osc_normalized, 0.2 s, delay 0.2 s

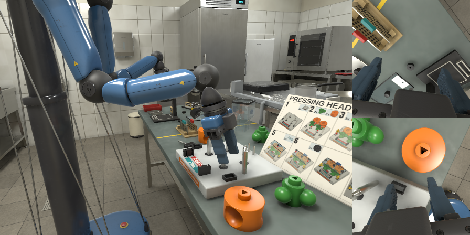R 569 -307 942, 28 -13 -95, -64 -76 -9, 52. L 344 410 997, 16 3 -99, -80 59 -11, 94. Base. Camera 436 -839 1208, -2 96 -28, 100 1 -3

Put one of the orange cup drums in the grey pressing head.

[0.016, -0.085, -0.018, -0.057, 0.000, 0.089, -0.11, 0.000, 0.000, 0.000, 0.000, 0.000, 0.000, -1.00, 0.000, 0.000, 0.000]
